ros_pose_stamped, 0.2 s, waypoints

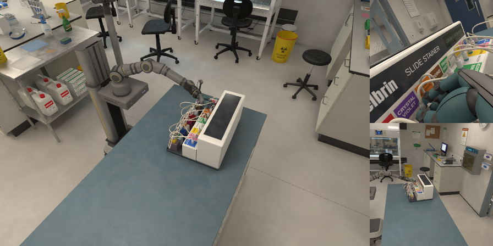R 792 68 1004, 92 26 -30, 27 -96 1, 5, tips 15 30 104, 21 45 106, 3 50 105. Base. Camera 1167 -976 1977, -34 60 -72, 88 48 -1
pose: {position: {x: 0.7923, y: 0.0683, z: 1.0039}, orientation: {x: -0.799, y: -0.113, z: -0.585, w: 0.077}}
gripper: {position: 0.0054}
thumb: {thumb_x: 0.0149, thumb_y: 0.0297, thumb_z: 0.1039}
index: {index_x: 0.0211, index_y: 0.0453, index_z: 0.1058}
middle: {middle_x: 0.0032, middle_y: 0.0502, middle_z: 0.1047}
base: {forward: 0.0000, left: 0.0000, turn_left: 0.000}

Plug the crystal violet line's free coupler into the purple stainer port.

pose: {position: {x: 0.7921, y: 0.0678, z: 1.0053}, orientation: {x: -0.800, y: -0.112, z: -0.584, w: 0.078}}
gripper: {position: 0.0320}
thumb: {thumb_x: 0.0130, thumb_y: 0.0157, thumb_z: 0.1049}
index: {index_x: 0.0211, index_y: 0.0623, index_z: 0.1058}
middle: {middle_x: 0.0052, middle_y: 0.0622, middle_z: 0.1057}
